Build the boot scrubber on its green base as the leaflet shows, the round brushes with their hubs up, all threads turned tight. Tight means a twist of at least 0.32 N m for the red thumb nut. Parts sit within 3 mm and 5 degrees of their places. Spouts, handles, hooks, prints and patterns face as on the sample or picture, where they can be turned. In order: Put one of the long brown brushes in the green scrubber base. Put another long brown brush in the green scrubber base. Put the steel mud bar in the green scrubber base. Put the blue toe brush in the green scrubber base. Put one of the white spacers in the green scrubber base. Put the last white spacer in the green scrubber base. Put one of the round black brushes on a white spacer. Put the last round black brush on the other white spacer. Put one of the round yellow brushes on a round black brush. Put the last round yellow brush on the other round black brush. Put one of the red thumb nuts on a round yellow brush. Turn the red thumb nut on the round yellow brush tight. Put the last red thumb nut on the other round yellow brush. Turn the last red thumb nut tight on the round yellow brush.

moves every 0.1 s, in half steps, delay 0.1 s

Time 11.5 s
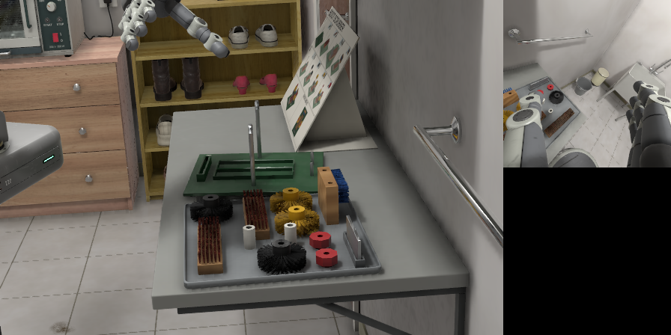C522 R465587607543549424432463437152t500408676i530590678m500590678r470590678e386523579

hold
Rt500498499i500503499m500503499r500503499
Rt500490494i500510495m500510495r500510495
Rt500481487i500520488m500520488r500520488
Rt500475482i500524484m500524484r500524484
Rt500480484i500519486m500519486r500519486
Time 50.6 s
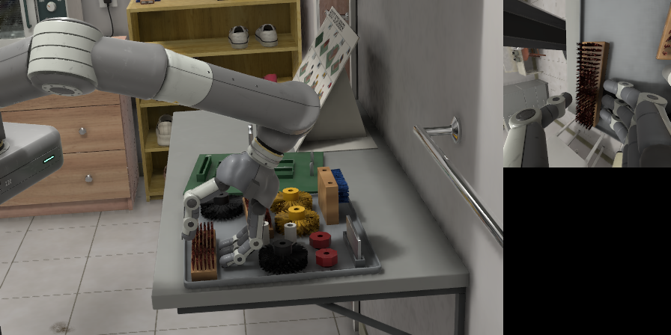C522 R473675585446584496584554506053t500461676i530537678m500537678r470537678e427581548

R502486501501502472500
R498480499502500470500
R495476496503500469500
R494478493504500467500e424496454
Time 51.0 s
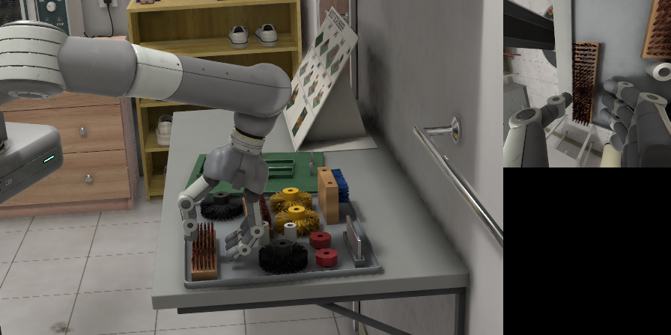C522 R475672585466594497594534506053t500461676i530537678m500537678r470537678e416579539

R491480490504500467500e422502455
R489482486504500467500e420504458
R489486486503500469500e420506463
R490490489501500477500e440508474
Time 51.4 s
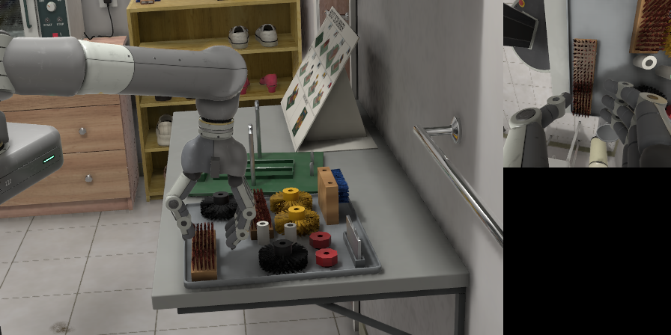C522 R474668582491600500599509507053t500461676i530537678m500537678r470537678e399578530

R494492493501500487500
R499498497501500494500
R500500500
hold
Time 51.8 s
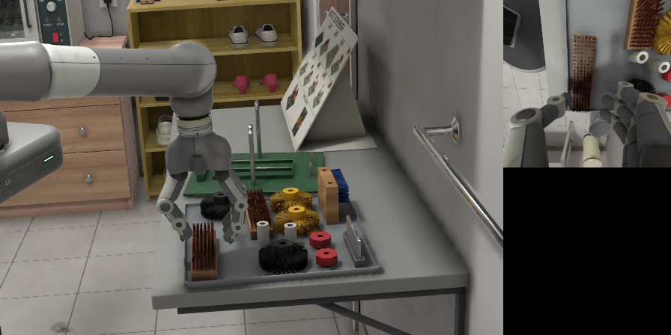C522 R472666581504600500600496507053t500461676i530537678m500537678r470537678e390580526

hold
R495504496r500499500
R490510493t500504500i500498500m500498500r500497500
R487518494t500502500r500498500
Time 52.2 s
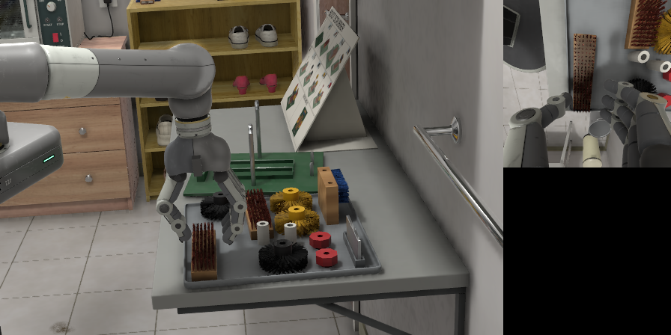C522 R472667580504600500600496507053t500461676i530537678m500537678r470537678e389580525

R491526496500502500500t500505499i500497500m500497499r500497499
R496530498t500501500i500499500m500499500r500500499
R498528499t500499500r500501500
R500522500r500501500e505516498
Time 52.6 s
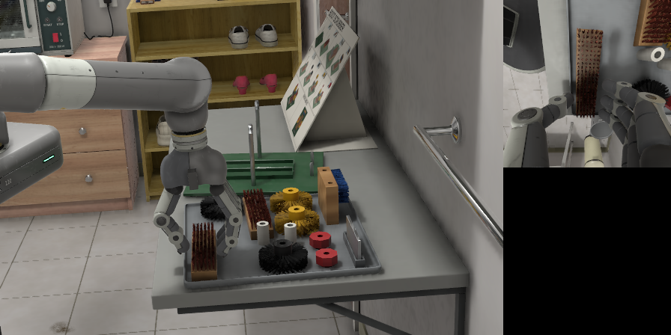C522 R470673580504600500600496506047t500464675i530535678m500535678r470534678e388582524

R500516500t500499500e503516497
R500510500
hold
hold
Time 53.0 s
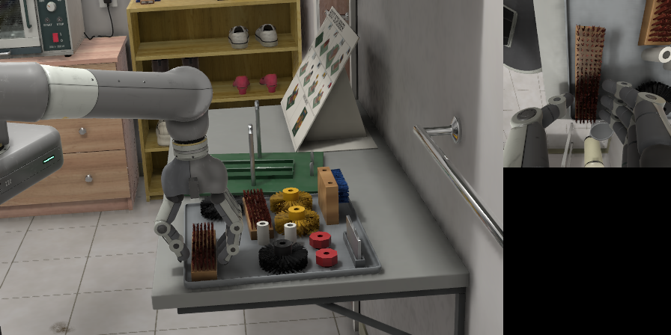C522 R470676579504600500600496506049t500463676i530535678m500535678r470535678e389585524

hold
Rt500508500i500492500m500491500r500492500
Rt500511500i500488500m500488500r500489500
Rt500511500m500489500r500489500
Rt500506498i500497499m500497499r500498499
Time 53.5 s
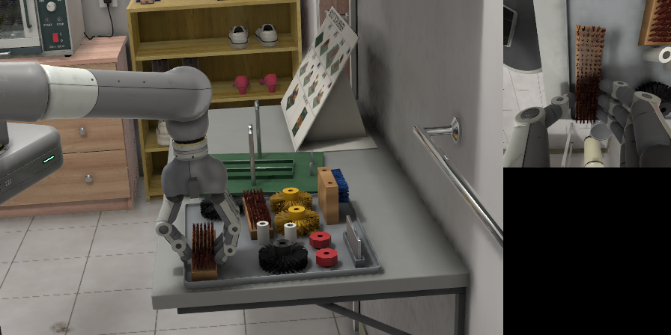C522 R470676579504600500600496506035t500469676i530527678m500527678r470528678e389585524

Rt500516494i500494497m500493497r500494498
Rt500526489i500488495m500488495r500489496
Rt500527489i500487496m500486495r500487496
Rt500527490i500485496m500484496r500485496
R499496502
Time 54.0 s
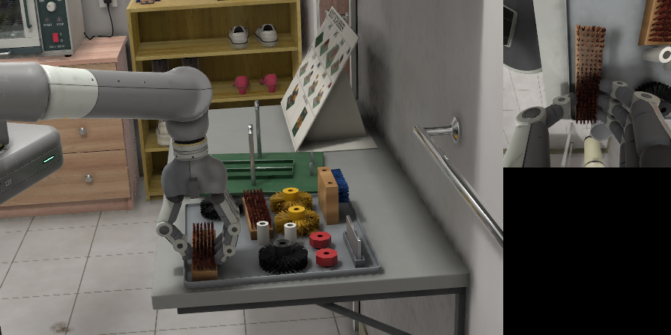C522 R470676579504600500600496506032t500472675i530527677m500527678r470527678e389585524

R500490500
R500484500m500484495
R500480500
R500484500
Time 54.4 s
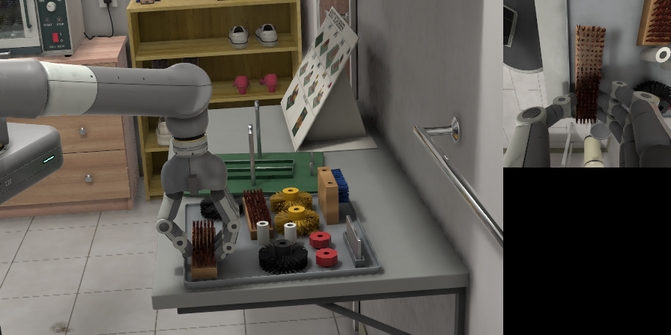C522 R470674580504600500600496506032t500472675i530527678m500527678r470527678e388583524

R500492500
hold
hold
R500490500
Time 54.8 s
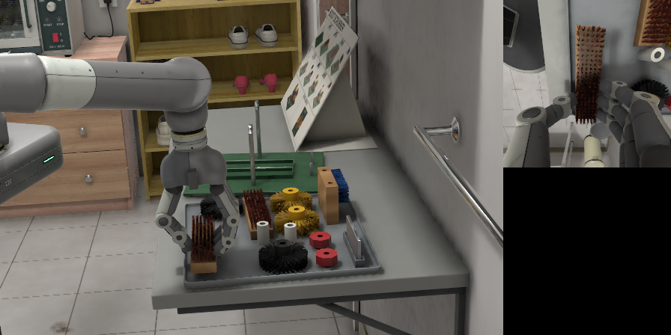C522 R470672580504600500600496506032t500471675i530527678m500527678r470527678e388582524

R500476500502500501500
R500456500502506501500e492484503
R501438503499514502500e491474505
R503420514499524502500e499464513
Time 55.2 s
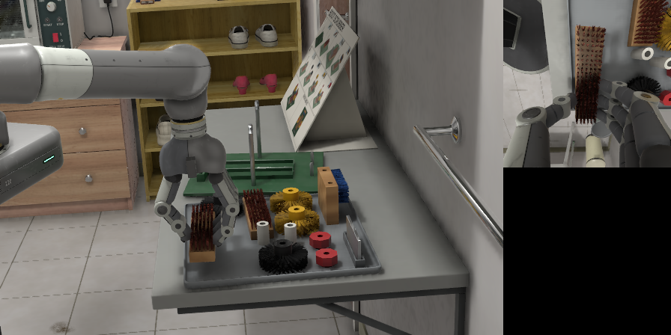C522 R470665580504600501600496503032t500471675i530527678m500527678r470527678e387580525

R503408528502532501500
R506412546502534501500
R508422562499536502500
R511438579499534502500e549470532
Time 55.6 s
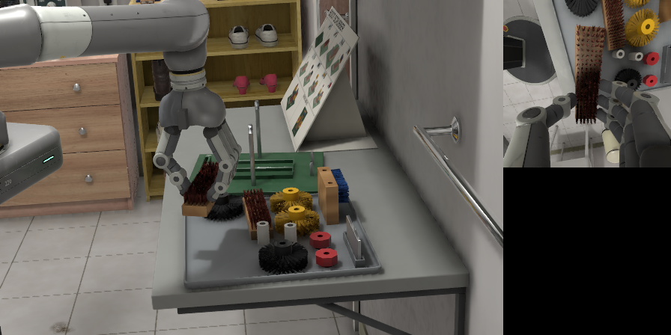C522 R471646587503600500598497479032t500471675i530527678m500527678r470527678e388571529

R513452591502532501500e560482533
R512464597502530501500e566484538
R512474601500528500500e570486544
R513482604500526500500e571490548
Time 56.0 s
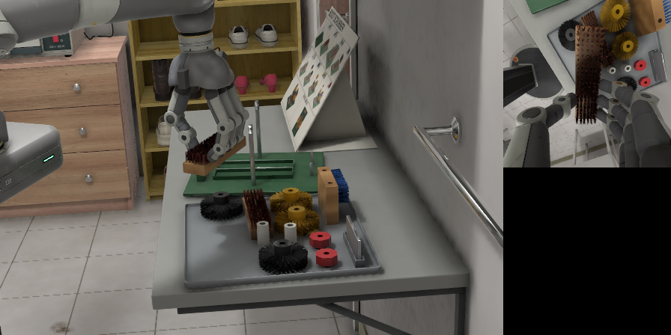C522 R473636608502600499589498455032t500471675i530527678m500527678r470527678e400565537

R514488602502526501500e571494553
R514492602502526501500e570496555
R513492604501526498500e569498561
R513492604501526498500e565498566
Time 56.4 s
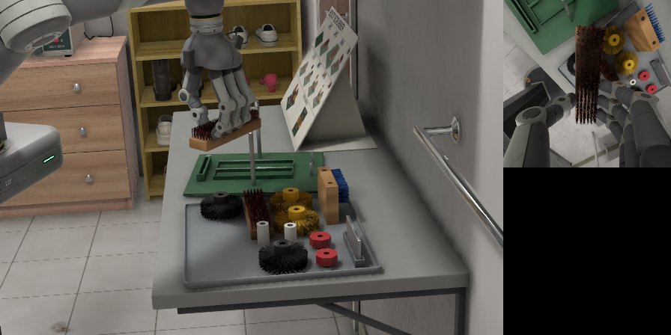C522 R477633631502600499578498438032t500472675i530527678m500527678r470527678e417563549

R513492604503526499500e561498570
R513492604503526499500e559500574
R512492601500526500500e555502579
R512494603500526500500e551502583
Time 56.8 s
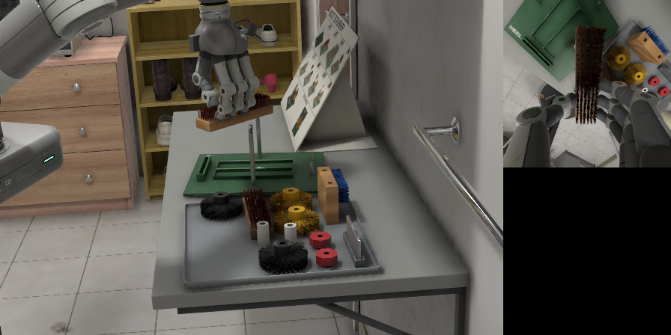C522 R479632654501600498564498423032t500472675i530527678m500527678r470527678e431562566

R513498604501528498500e546504585
R513506604501530498500e543512586
R513518600503532499500e541520586
R512532593501534498500e537526580
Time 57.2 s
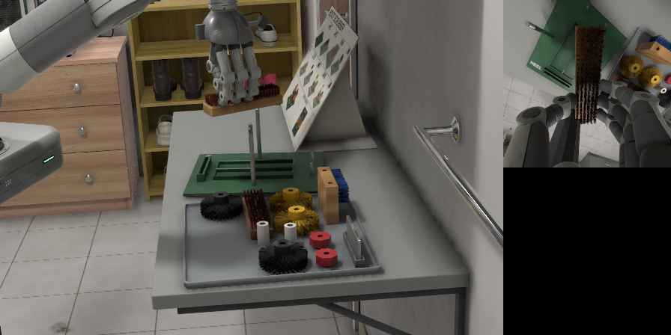C522 R482632677500600497545497411032t500472675i530527678m500527678r470527678e442563586

R511546584501534498500e535534574
R508562571501534498500e533544560
R508576556501536498500e529550548
R507584540501534498500e525554533
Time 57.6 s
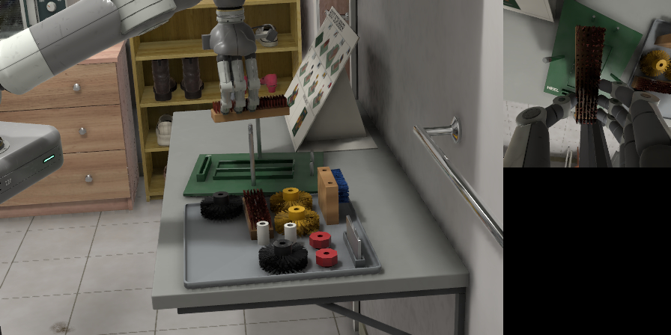C522 R484644695500600496520496402032t500472675i530527678m500527678r470527678e449570603

R503588528501530498500e522556520
R503584514501526498500e518554508
R502572505501520498500
R502548501501514498500
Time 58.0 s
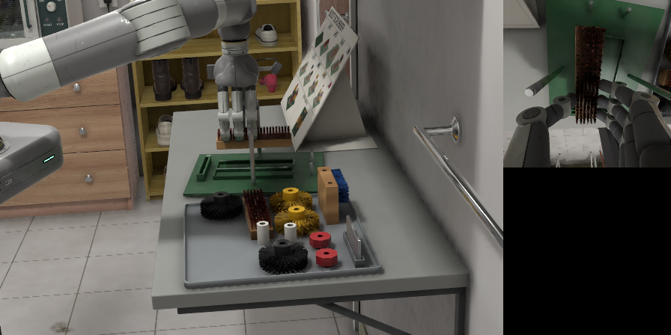C522 R485663701500600496497496400032t500472675i530527678m500527678r470527678e454582610

R498528499501508498500
R498512499
hold
hold
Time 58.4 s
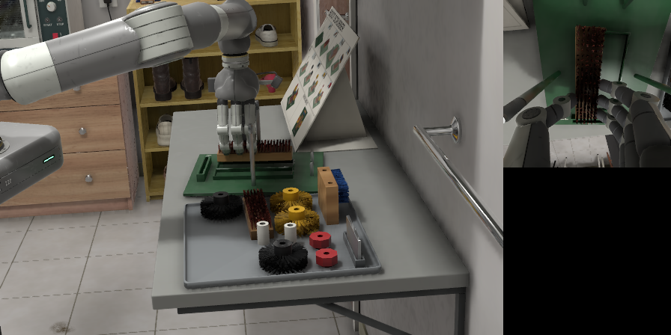C522 R485668701500600496492496400032t500472675i530527678m500527678r470527678e456586610

hold
R500504500493500497500
R502510501485502495500
R500512504486502496500
R499512502
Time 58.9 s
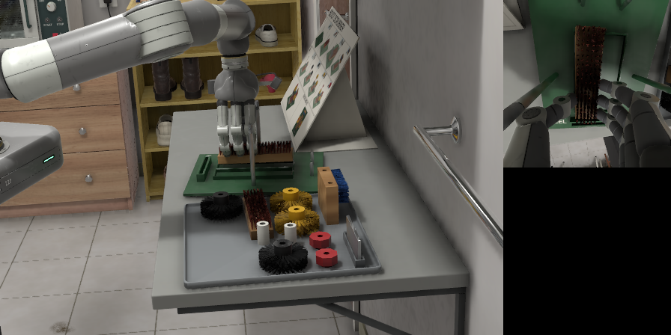C522 R485670701502599489491490401032t500472675i530527678m500527678r470527678e455585614

R496510500498500499500
R494506504
R497506503508498501500
R500506496518498504500
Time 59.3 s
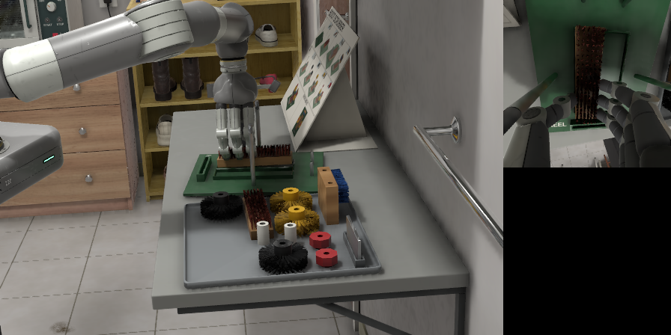C522 R485672702502599488491489401032t500472675i530527678m500527678r470527678e455585617

R502506490516500503500
R502508495510502502500
R501506498
R501502498502500501500
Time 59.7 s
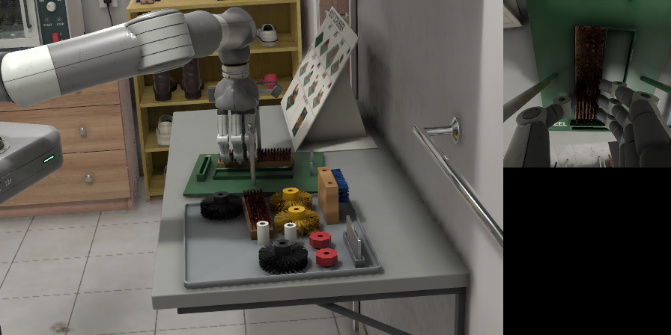C522 R485674701500600498491498400032t500472675i530527678m500527678r470527678e456589609

hold
hold
R500502500
R500504500e502510496
R500506500
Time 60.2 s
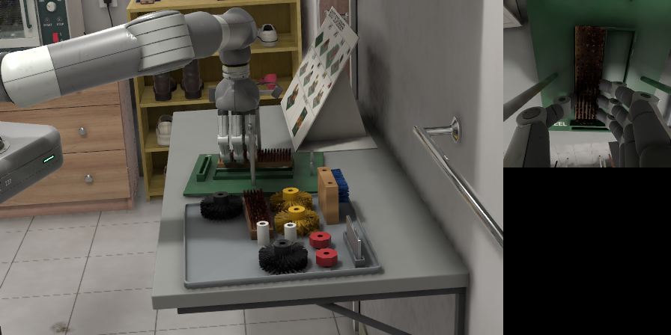C522 R485674701500600499491499400032t500472675i530527678m500527678r470527678e456590608

hold
R501508498
R500500500
hold
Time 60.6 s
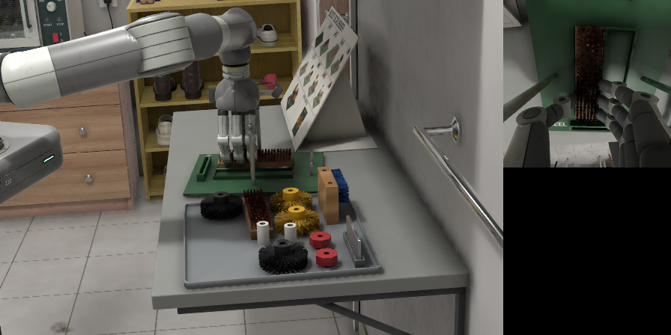C522 R485674701500600498491499400032t500471675i530527678m500527678r470527678e457590608

hold
hold
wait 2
Rt500516495i500491497m500490497r500491497
R501500498t500503500i500498500m500498500r500498500
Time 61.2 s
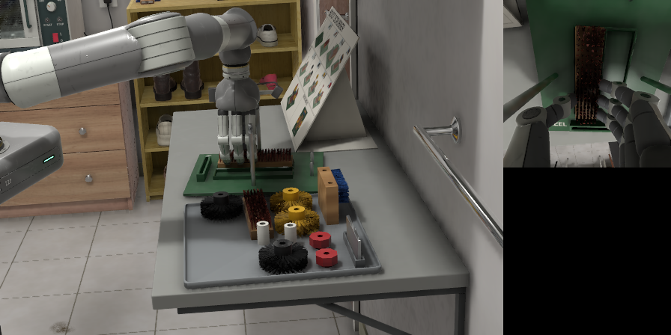C522 R485674701500600499491499400032t500471675i530527678m500527678r470527678e457590608

Rt500499500i500501500m500501500r500501500
Rt500498500i500503500m500503500r500503500
Rt500498499i500504500m500503500r500504500
hold
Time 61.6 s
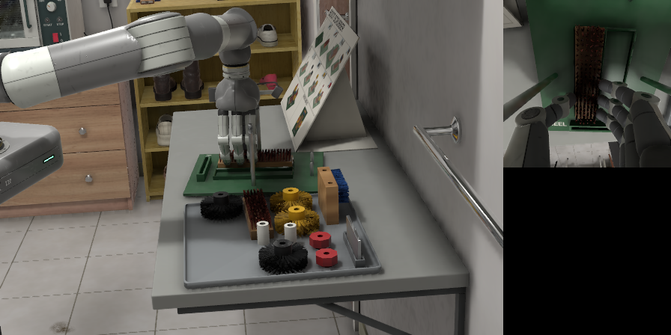C522 R485674700500600499491499400036t500468676i530528678m500528678r470529678e457590608

R498500499
Rm500501500
hold
hold
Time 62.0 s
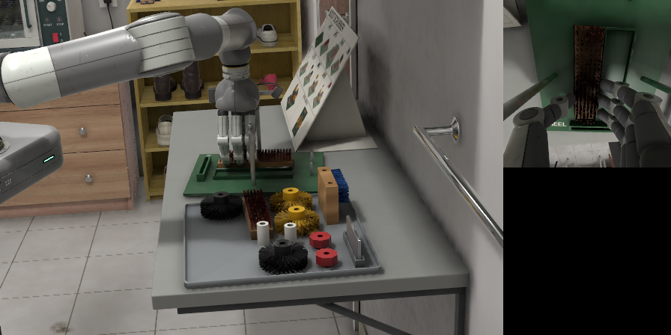C522 R485674700500600499491499400040t500467675i530531678m500530678r470531678e457590608

R500490500t500497500i500503500m500504500r500503500
R500478500500498500500t500496501
R500468500500492500500
R500462500500484500500
R500460500500474500500
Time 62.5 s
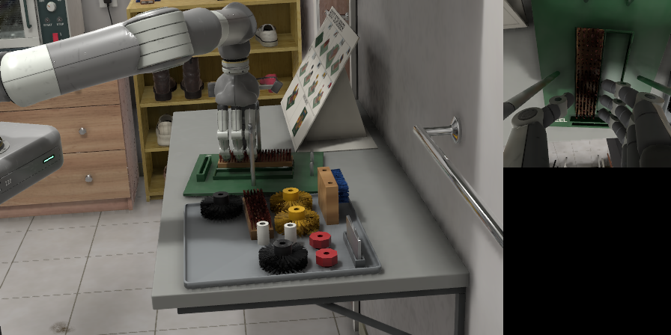C522 R485670700500600499494499400046t500464676i530534678m500534678r470534678e456588608

R501462498499468502500
R501464498499464502500e494480499
R499466497500464500500e495482498
R500466496500464500500e493478497
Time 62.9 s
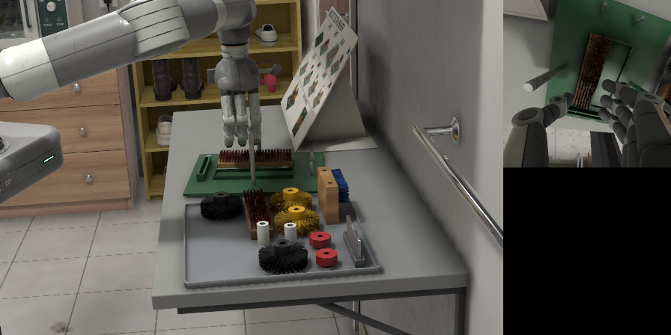C522 R485662700500600499518499402047t500464676i530534678m500534678r470534678e454582608

R500466496500464500500e492476499
R502468495500464500500e493480497
R501468492499464502500e493480497
R500470491499464502500e493480497
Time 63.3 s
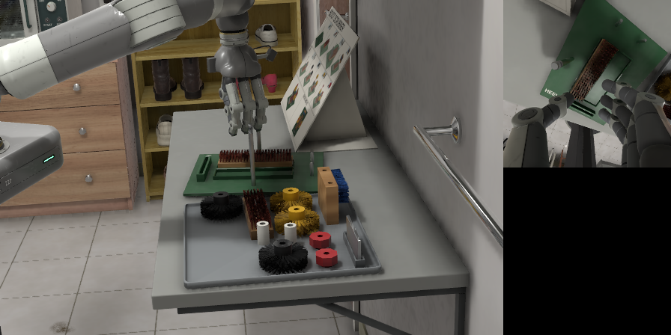C522 R485654699501600499544499410047t500464676i530534678m500534678r470534678e453577607

R501472492500464500500e492482494
R502474490500462500500e492482494
R501474487499462502500e492482494
R501476487499464502500e492482492
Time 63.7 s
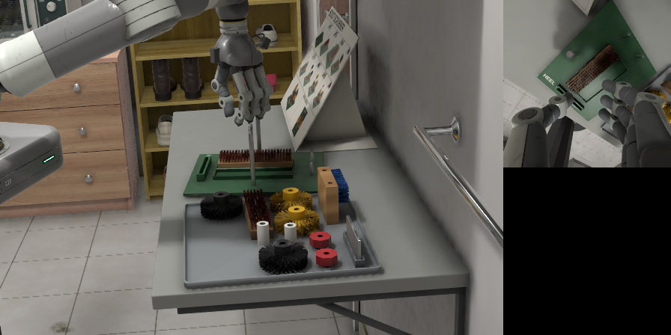C522 R486648697500600499568499427047t500464676i530534678m500534678r470534678e451573606

R501478487500464500500e493486490
R502478486500464500500
R500478485500464500500
R500480485500464500500
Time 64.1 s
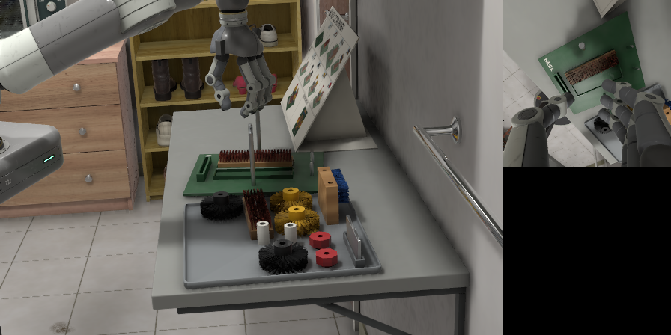C522 R486643694500600499586499449047t500464676i530534678m500534678r470534678e449569603

R501484483499464502500
R504484480499464502500e495494487
R504484480500464500500
R503486479500464500500
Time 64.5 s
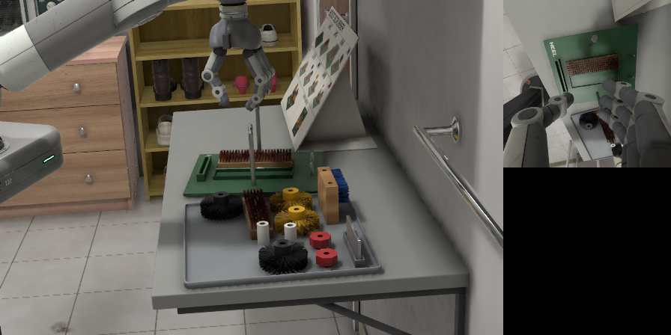C522 R486639691500600499597499475047t500464676i530534678m500534678r470534678e447566601

R501486478500464500500
R501488478500464500500
R501490477499464502500
R502490475499462502500e494496484
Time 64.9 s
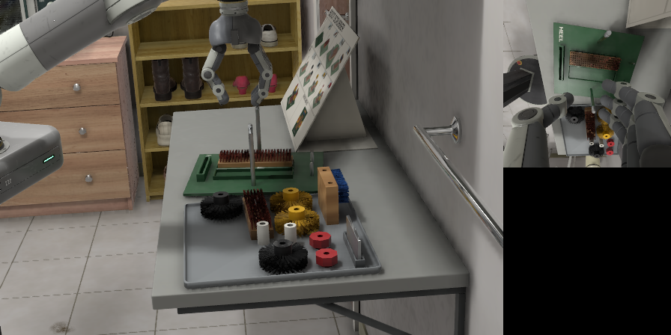C522 R487636686501600499600499503047t500464676i530534678m500534678r470534678e445564597

R504492476500462500500e495498482
R503494473500464500500e493494482
R501494472498464499500e493494482
R504496471498464499500
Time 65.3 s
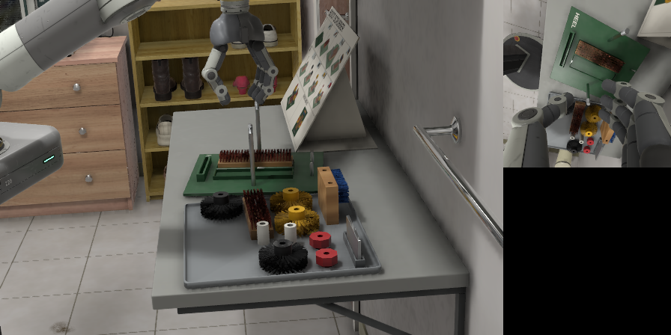C522 R488634680501600499595500532047t500464676i530534678m500534678r470534678e443562592

R504498471499464502500
R503498469499464502500
R503498469500464500500
R503500469500464500500
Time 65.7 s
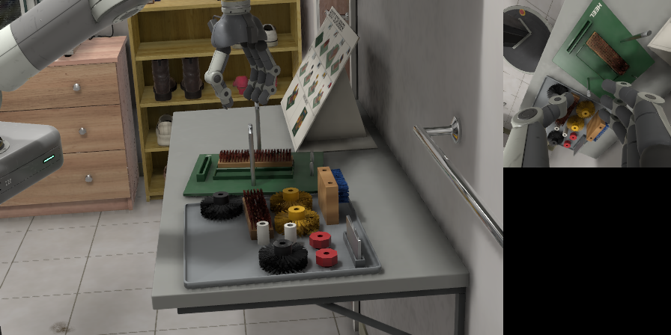C522 R488633674501600499582500557047t500464676i530534678m500534678r470534678e441561588

R504502467499464502500e493504475
R504504465499464502500
R504506465500464500500
R503506464500464500500
